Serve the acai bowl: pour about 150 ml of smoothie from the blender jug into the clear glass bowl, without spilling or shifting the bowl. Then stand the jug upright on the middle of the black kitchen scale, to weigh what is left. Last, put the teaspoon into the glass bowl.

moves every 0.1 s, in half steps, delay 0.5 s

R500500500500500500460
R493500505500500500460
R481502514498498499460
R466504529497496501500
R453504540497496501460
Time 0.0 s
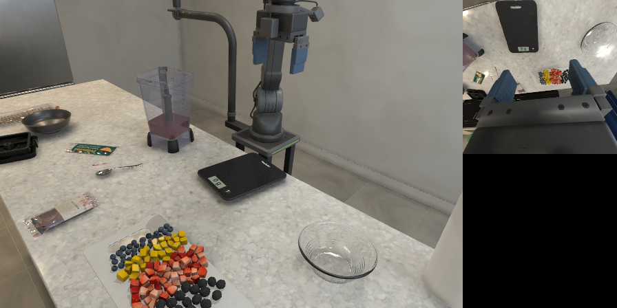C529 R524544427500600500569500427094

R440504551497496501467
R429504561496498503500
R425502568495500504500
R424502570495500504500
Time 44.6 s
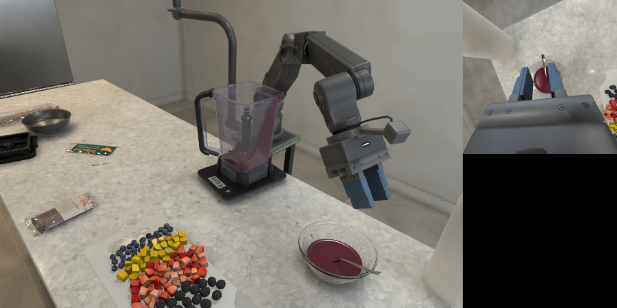C529 R557580353533580450416502446030

hold
hold
hold
hold
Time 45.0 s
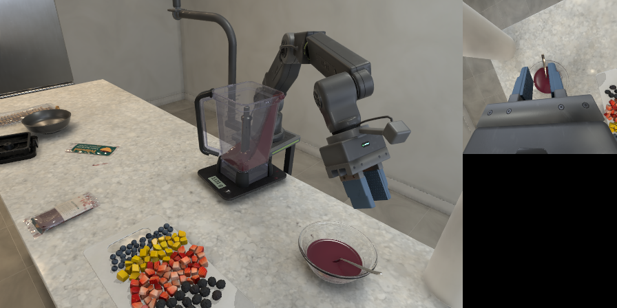C529 R557580353533580450416502446030

hold
hold
hold
hold
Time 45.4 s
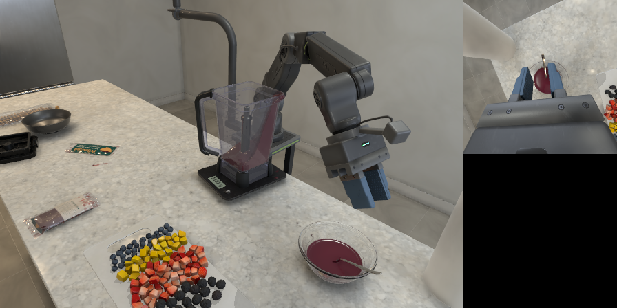C529 R557580353533580450416502446030

done
